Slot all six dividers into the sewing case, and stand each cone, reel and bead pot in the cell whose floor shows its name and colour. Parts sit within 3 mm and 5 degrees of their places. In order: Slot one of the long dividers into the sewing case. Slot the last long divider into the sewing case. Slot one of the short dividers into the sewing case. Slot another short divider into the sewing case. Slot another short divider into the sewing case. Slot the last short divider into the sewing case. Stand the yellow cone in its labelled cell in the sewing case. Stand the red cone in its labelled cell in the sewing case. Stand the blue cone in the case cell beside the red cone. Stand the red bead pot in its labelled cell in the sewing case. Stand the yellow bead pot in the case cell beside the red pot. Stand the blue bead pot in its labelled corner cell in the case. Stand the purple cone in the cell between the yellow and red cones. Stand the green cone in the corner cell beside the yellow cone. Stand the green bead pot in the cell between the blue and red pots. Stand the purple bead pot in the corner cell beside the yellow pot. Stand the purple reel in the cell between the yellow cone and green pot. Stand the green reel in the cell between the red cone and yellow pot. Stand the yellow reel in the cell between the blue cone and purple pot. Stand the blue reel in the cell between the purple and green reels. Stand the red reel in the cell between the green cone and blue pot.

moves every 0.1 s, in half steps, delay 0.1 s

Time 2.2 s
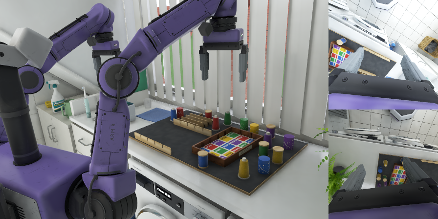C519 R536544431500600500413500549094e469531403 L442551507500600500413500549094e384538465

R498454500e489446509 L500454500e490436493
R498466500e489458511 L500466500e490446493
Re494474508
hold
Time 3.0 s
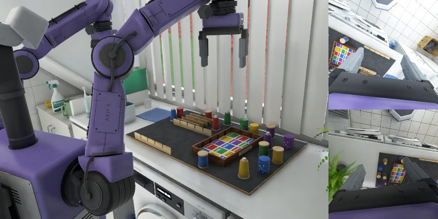C519 R536537431500600500413500549094e468523404 L442543507500600500413500549094e382530465

B501500501
B508500505
B521500513
B535501521
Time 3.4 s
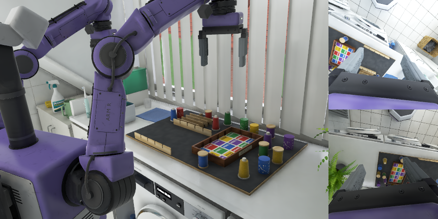C519 R537536434500600501412500548094e470523409 L442542509500600501412500548094e383530468

L503506516 B547501529
R505504518 B555502534
R501502512 B561502537
B562502538
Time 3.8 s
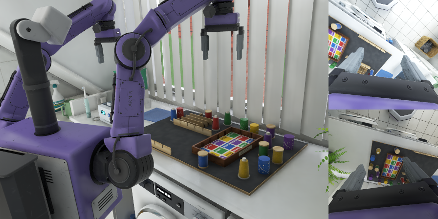C519 R543537470500600500408500539094e478523436 L441543535500600500408500539094e386530486

B560502536
B555502534
B547501528
B535501520
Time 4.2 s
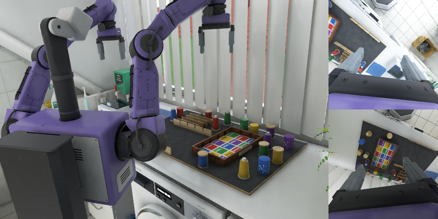C519 R545537506500600500404500529094e484523465 L437544560500600500404500529094e387529505

B521500513
R499496484 L499494486 B508500504
L499494484 B501500494
B499500484
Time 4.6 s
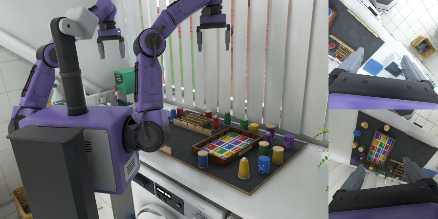C519 R545537513500600500404500528094e485523471 L436543565500600500404500528094e388529510

B499500473
B500500464
R504502504 L506502504 B500500455
B500500446
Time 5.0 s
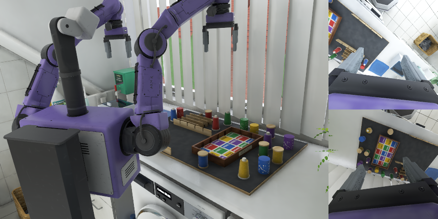C519 R551537500500600500407500537094e487523464 L448544563500600500407500537094e394529513

B500500439
R500498492 B500500432
B500500427
B500500423
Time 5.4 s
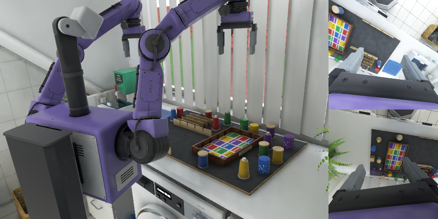C519 R560537472500600500416500555094e490523450 L471543554500600500416500555094e409530516

R500500500 B500500420
L500500500 B500500418
B500500418
B500500419
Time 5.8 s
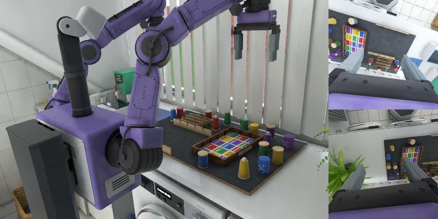C519 R562537437500600500432500573094e489523433 L496543539500600500432500573094e426530517

B500500421
B500500424
B500500429
B500500435
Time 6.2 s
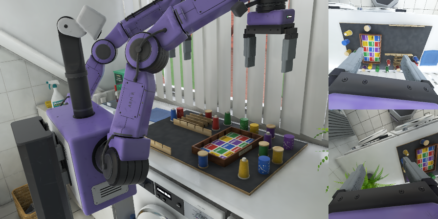C519 R557537405500600500450500587094e485523417 L516543519500600500450500587094e443530513

B500500442
B500500449
B500500458
R500500504 B500500468
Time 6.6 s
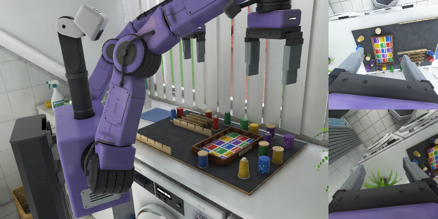C519 R549537384500600500464500593094e480523408 L526543503500600500464500593094e453530508

L498500504 B500500477
B500500487
R502498504
hold
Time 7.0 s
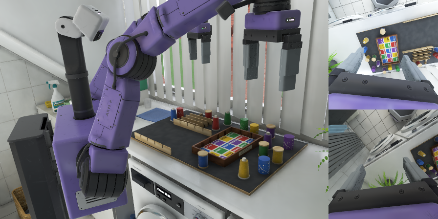C519 R546537378500600500468500595094e478523405 L528543498500600500468500595094e456530507

hold
hold
hold
hold
L500500502
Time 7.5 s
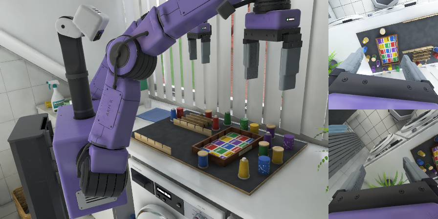C519 R547537379500600500468500595094e479523405 L528543498500600500468500595094e455529507

L499502512
L496508530500500502500
L495516556498502506500
L489524581498504508500e489496555
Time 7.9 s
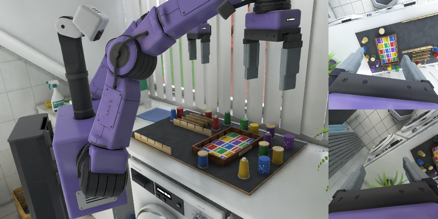C519 R547537379500600500468500595094e479523405 L528544502499600500468500595094e455529509

L483536609495508512500e483496575
L476550631495510514500e474498593
L467566648493514516500e468502604
L455582656493520516500e459510616
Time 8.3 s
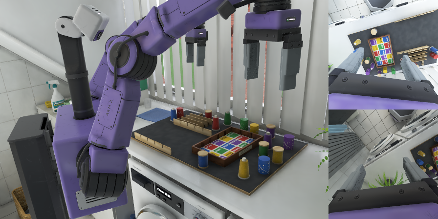C519 R547536379500600500468500595094e479523405 L525551521492600497473501596094e451528522

L444598659493528516500e450520625
L435614654493534514500e442532633
L427626646491542513500e436546634
L422636632489548509500
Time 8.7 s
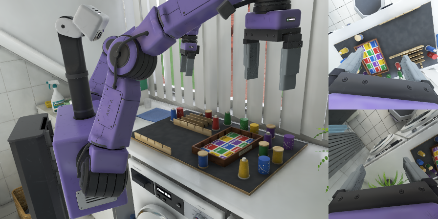C519 R547536379500600500468500595094e479523405 L515568546483598495489504599094e443533543

L421642613490554505500
L422642593490560499500
L425640574492562496500
L433632554493564490500
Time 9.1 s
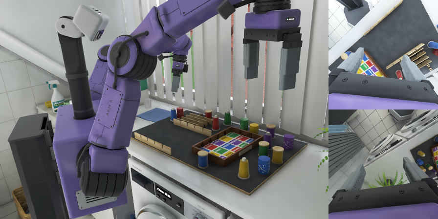C519 R547536379500600500468500595094e479523405 L503591562480598495520509597094e430545563

L442622537495564486500
L453610521497562484500
L461596510497556482500
L470580500499550480500
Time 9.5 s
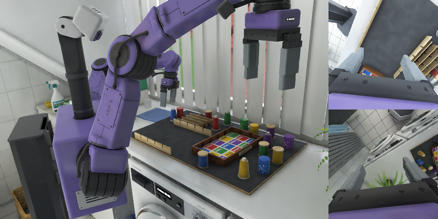C519 R547536379500600500468500595094e479523405 L494610567487599498553509585094e418561574

L478564495499544480500
L484550493501536482500
L490536493501528486500
L494524494501518490500
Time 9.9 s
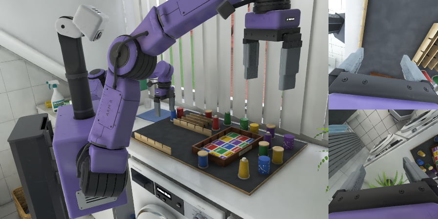C519 R547536379500600500468500595094e479523405 L491619567497600499570502571094e410572578

L496512496500510494500
hold
L500502500500502498500
L500500500
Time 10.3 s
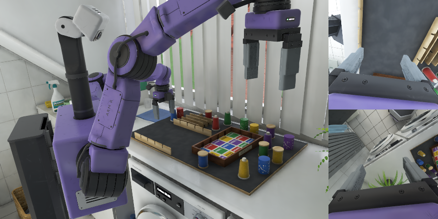C519 R547536379500600500468500595094e479523405 L491620566500600500574500568094e408575578

hold
hold
L487506489500500500460
L471512478500500500460
L452516461500500500460
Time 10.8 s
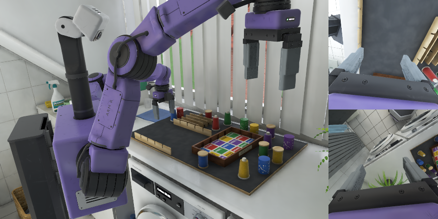C519 R547536379500600500468500595094e479523405 L490621565500600500574500568080e407576579

L437516450500500500472
L427512444
L423508441
L435502450
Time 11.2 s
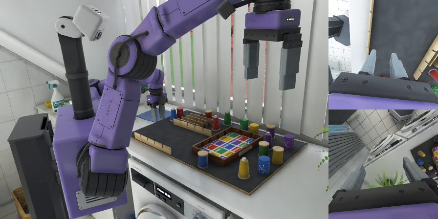C519 R547536379500600500468500595094e479523405 L480623558501600500574500568036e400588579

L452502463e478540495
L471506478
L487512489
L494512496
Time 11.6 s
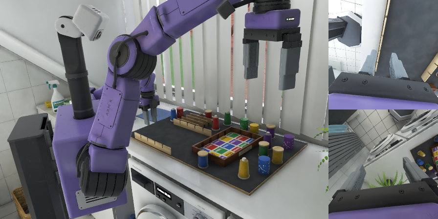C519 R547536379500600500468500595094e479523405 L473624552501600500574500568036e396594578

L498510500
hold
hold
hold
